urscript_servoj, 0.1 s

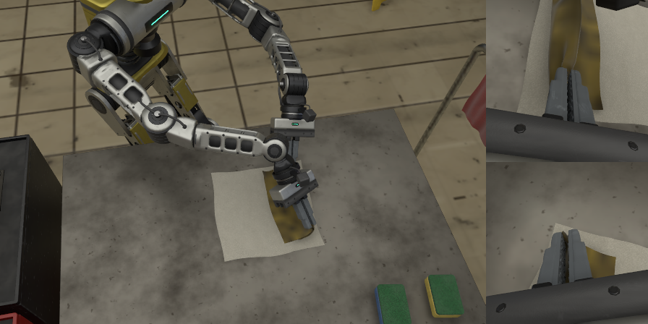R joints 84 14 -78 38 -141 59 47, 761 -236 941, 71 -28 -65, -27 -95 12, 6. L joints 74 2 -62 55 -109 53 -4, 633 -112 941, 41 -64 -65, -77 -62 13, 3. Torso joints 347. Camera 886 -750 1986, -29 46 -84, 83 56 2
servoj([1.4612, 0.2408, -1.3620, 0.6677, -2.4639, 1.0311, 0.8227]) # right
rq_move(241) # right
servoj([1.2893, 0.0302, -1.0795, 0.9584, -1.8962, 0.9331, -0.0692]) # left
rq_move(248) # left
set_torso([0.347])

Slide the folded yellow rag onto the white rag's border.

servoj([1.4223, 0.2178, -1.3627, 0.6293, -2.5062, 0.9115, 0.8924]) # right
rq_move(245) # right
servoj([1.2818, 0.0353, -1.1112, 0.9345, -1.9390, 0.9001, -0.0985]) # left
rq_move(243) # left
